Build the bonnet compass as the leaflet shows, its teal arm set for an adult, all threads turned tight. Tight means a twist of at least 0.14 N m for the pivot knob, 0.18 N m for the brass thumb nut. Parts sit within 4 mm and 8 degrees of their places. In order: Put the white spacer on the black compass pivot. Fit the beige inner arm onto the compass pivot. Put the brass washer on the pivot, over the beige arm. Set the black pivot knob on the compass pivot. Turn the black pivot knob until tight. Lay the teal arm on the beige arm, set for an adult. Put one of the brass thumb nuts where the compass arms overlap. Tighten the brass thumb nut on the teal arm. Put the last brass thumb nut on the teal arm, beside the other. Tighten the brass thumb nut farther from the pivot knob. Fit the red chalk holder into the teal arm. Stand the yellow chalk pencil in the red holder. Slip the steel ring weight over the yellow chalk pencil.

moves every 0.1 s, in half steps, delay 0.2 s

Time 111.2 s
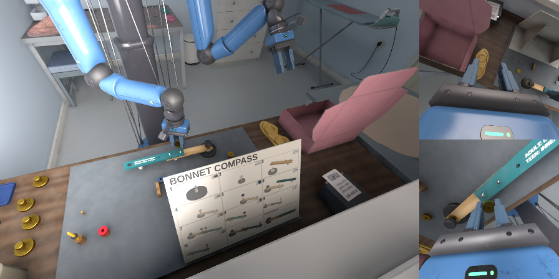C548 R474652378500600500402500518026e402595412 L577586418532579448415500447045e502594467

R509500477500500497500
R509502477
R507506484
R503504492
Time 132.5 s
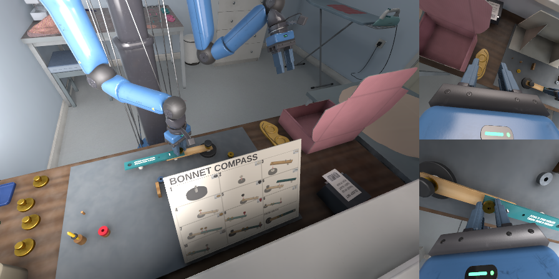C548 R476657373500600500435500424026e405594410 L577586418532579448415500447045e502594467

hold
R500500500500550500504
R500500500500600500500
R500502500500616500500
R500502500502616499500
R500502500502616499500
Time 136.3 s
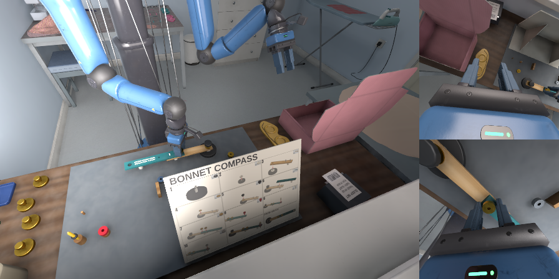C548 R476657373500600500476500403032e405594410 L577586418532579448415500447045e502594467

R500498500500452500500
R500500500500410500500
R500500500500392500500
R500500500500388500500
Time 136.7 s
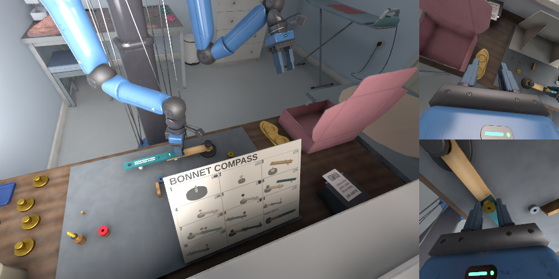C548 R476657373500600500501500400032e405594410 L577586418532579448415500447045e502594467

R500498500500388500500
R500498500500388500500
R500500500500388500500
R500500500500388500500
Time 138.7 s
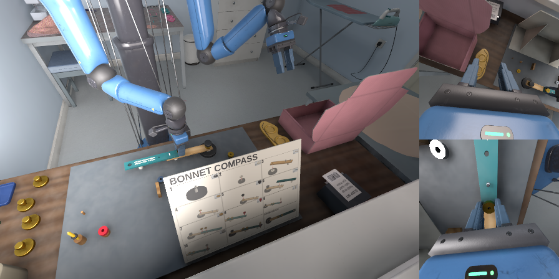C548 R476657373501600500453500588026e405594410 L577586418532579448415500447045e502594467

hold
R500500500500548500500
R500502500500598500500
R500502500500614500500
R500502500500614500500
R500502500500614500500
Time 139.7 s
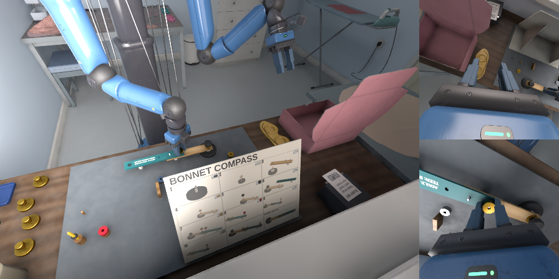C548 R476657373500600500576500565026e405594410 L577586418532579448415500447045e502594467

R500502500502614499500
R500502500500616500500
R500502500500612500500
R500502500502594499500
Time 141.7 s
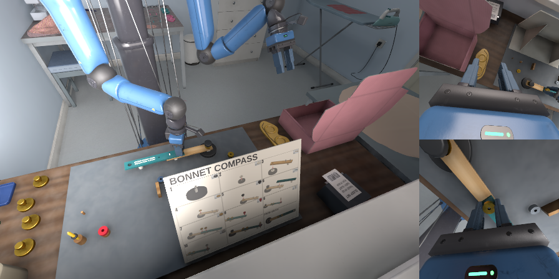C548 R476657373500600500488500401026e405594410 L577586418532579448415500447045e502594467

hold
R500500500500500500510
R500498500500500500507
hold
R500498500500492500500
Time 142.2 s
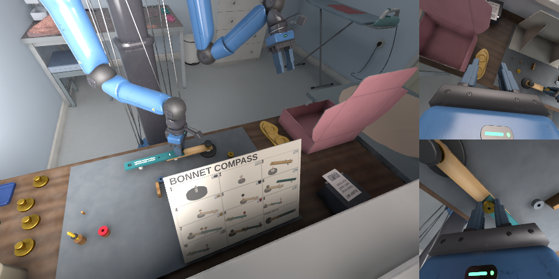C548 R476657373500600500479500402025e405594410 L577586418532579448415500447045e502594467

R500498500500458500500
R500498500500424500500
R500500500500408500500
R500500500500404500500
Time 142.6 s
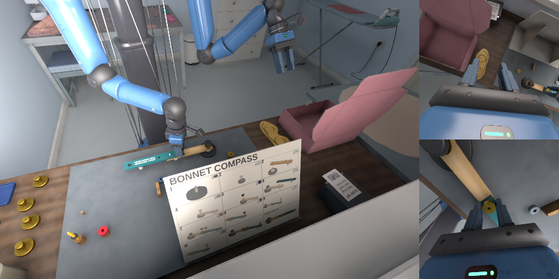C548 R476657373500600500501500400032e405594410 L577586418532579448415500447045e502594467

R500500500500404500500
R500500500500412500468
R498500501500446500500
R498500501500480500500
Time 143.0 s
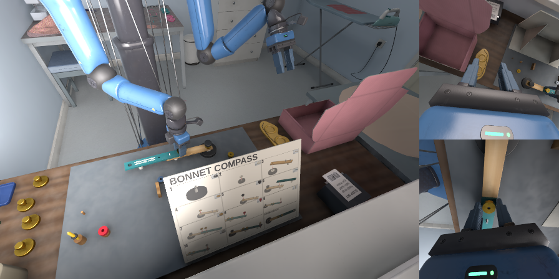C548 R476657373500600500572500431032e405594410 L577586418532579448415500447045e502594467

R500500500
hold
hold
R500502500500530500500
R500502500500558500500
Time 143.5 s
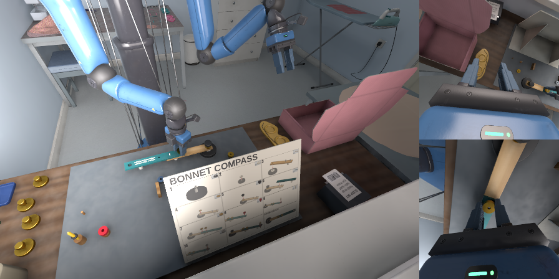C548 R476657373500600500578500437027e405594410 L577586418532579448415500447045e502594467

R500502500500568500500
R500502500500570500500
R500502500500570500500
R500500500500568500500
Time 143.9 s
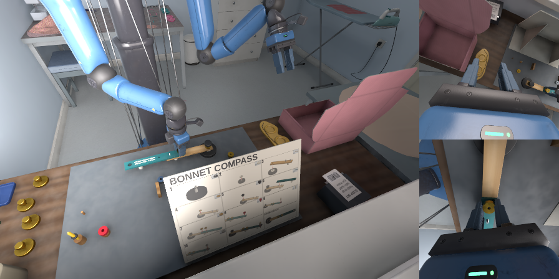C548 R476657373500600500546500411025e405594410 L577586418532579448415500447045e502594467

R500500500500552500500
R502500499499534498500
R500500497499518498500
hold
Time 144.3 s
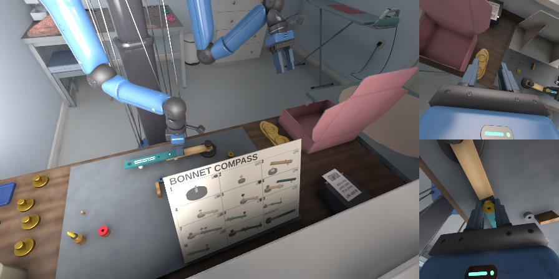C548 R476657374500600500509500400026e405594410 L577586418532579448415500447045e502594467

hold
R500500497500510500500
R500500497500522500500
R500500497500530500500
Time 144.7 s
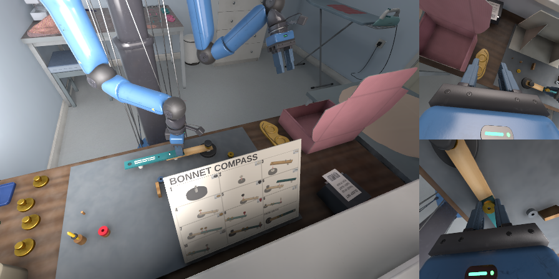C548 R476657373501600500502500400026e405594410 L577586418532579448415500447045e502594467

R500500497498532501500
R502500499498522501500
hold
R500500497499502498500
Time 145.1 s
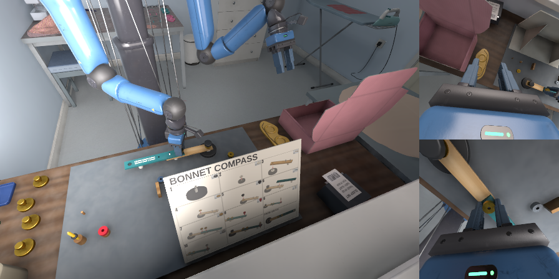C548 R476657373500600500483500401027e405594410 L577586418532579448415500447045e502594467

hold
R500500500500502500510
R500500500500500500505
R500498500
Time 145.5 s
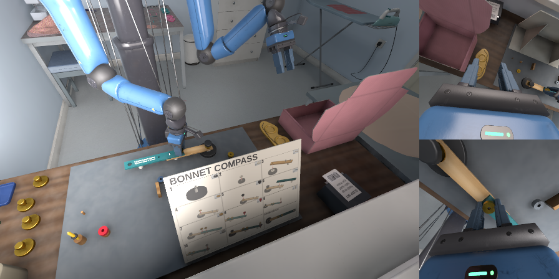C548 R476657373500600500479500402027e405594410 L577586418532579448415500447045e502594467

hold
R500498500500494500500
R500498500500460500500
R500498500500424500500
R500500500500408500500
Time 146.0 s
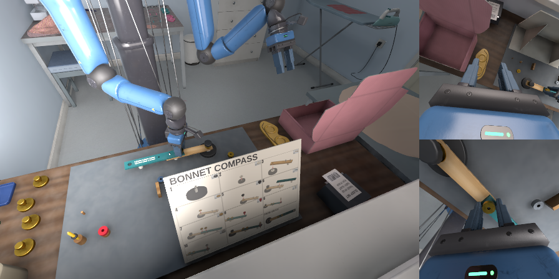C548 R476657373500600500485500401032e405594410 L577586418532579448415500447045e502594467

R500500500500406500500
R500500500499406498500
R500500500499406498500
R498500501500406500500
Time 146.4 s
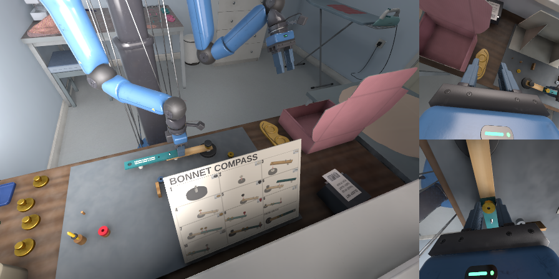C548 R476657373500600500544500410032e405594410 L577586418532579448415500447045e502594467

R500498500500412500468
R500500500500446500500
R500500500500482500500
hold
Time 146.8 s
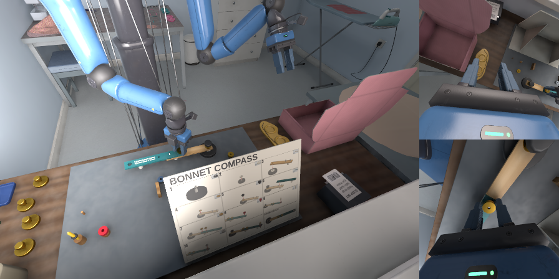C548 R476657373501600500591499459032e405594410 L577586418532579448415500447045e502594467

R500500500
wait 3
R500502500500528500500
R500502500500558500500
R500502500500568500500
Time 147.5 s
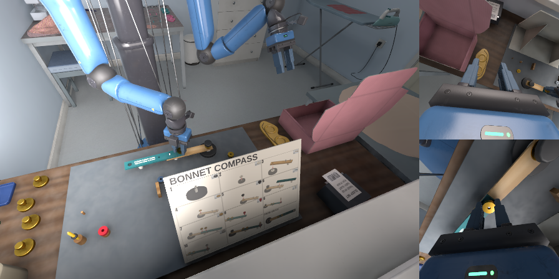C548 R476657373501600500594499467026e405594410 L577586418532579448415500447045e502594467

R500502500500570500500
R502502499500572500500
R502500499500572500500
R502500499500570500500
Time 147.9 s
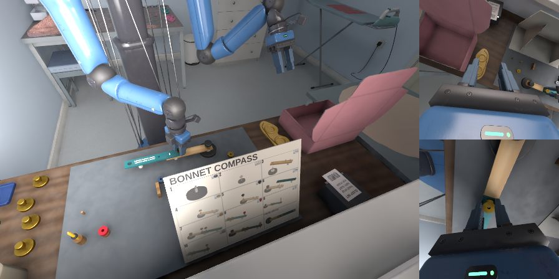C548 R476657373500600500570500428027e405594410 L577586418532579448415500447045e502594467

R502500499499568498500
R502500499499560498500
R500500500500546500500
R502500499500528500500
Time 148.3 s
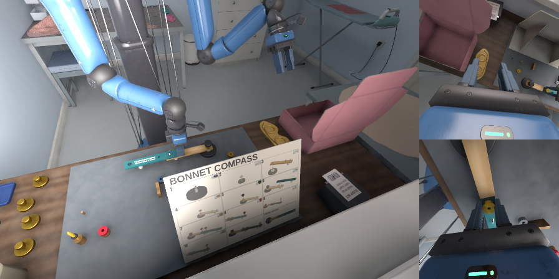C548 R476657373500600500518500402026e405594410 L577586418532579448415500447045e502594467

hold
hold
R499500498500512500500
R499500498500522500500
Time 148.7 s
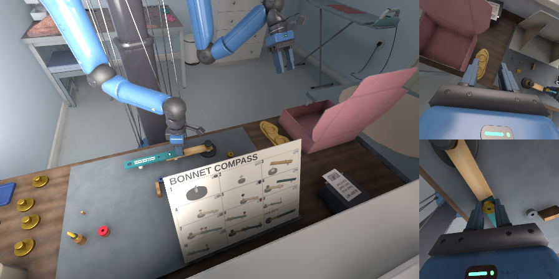C548 R476657373500600500502500400026e405594410 L577586418532579448415500447045e502594467

R502500499500530500500
R502500499500534500500
R499500498500522500500
R499500498
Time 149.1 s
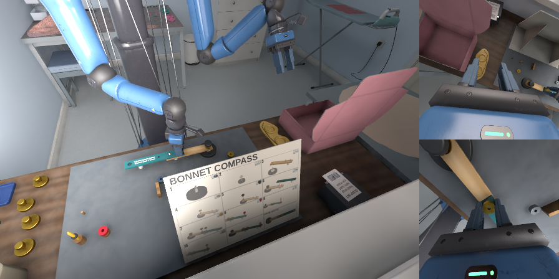C548 R476657373500600500489500401027e405594410 L577586418532579448415500447045e502594467

hold
hold
R500498500497502500510
R500498500497502500505
hold
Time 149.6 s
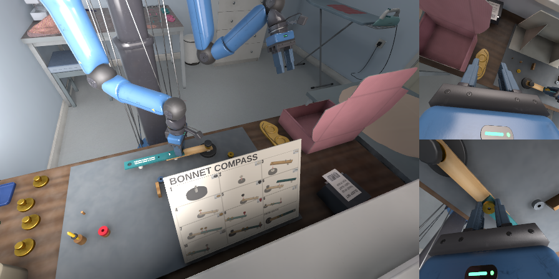C548 R476657373500600501480501402027e405594410 L577586418532579448415500447045e502594467

R499498498500494500500
R500498500500456500500
R500498500500418500500
R500498500500400500500
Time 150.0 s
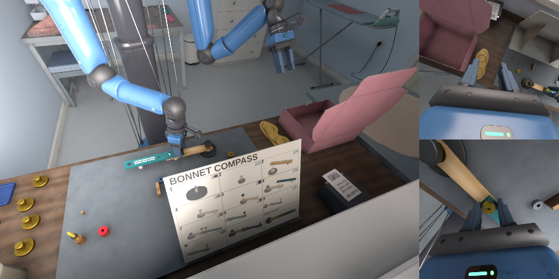C548 R476657373501600500481500402033e405594410 L577586418532579448415500447045e502594467

R500500500500396500500
R500500500500396500500
R500500500500398500500
R500500500500398500500
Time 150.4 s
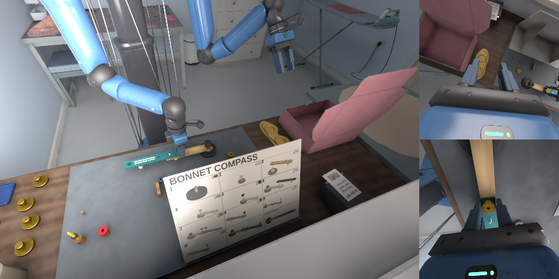C548 R476657373501600500549499413032e405594410 L577586418532579448415500447045e502594467

R498500501498398501500
R498500501498396501500
R500500500500404500468
R500500500500440500500
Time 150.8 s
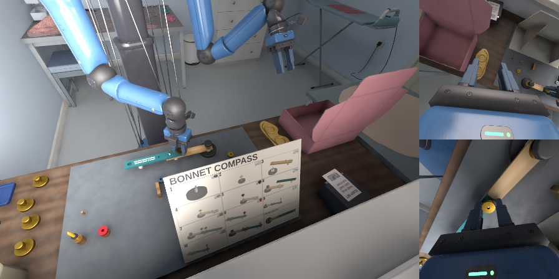C548 R476657373500600500596500473032e405594410 L577586418532579448415500447045e502594467

hold
hold
hold
hold
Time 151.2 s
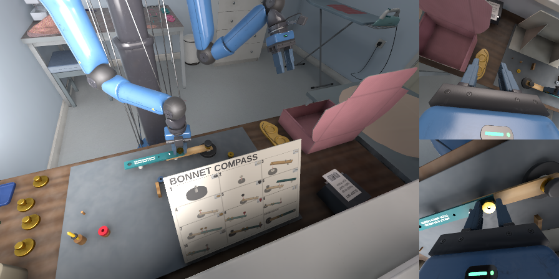C548 R476657373500600500598500519031e405594410 L577586418532579448415500447045e502594467

hold
hold
R500500500500548500500
R500502500500596500500
R502502499502616499500
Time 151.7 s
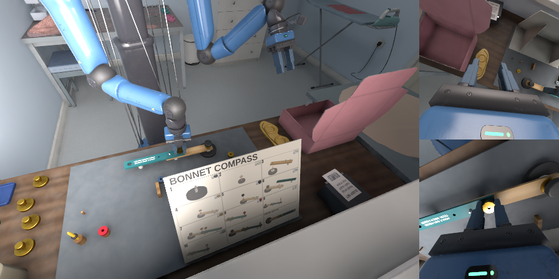C548 R476657373500600500599500514026e405594410 L577586418532579448415500447045e502594467

R503502500502614499500
R504500499500598500500
R504500499499580498500
R506500498499572498500
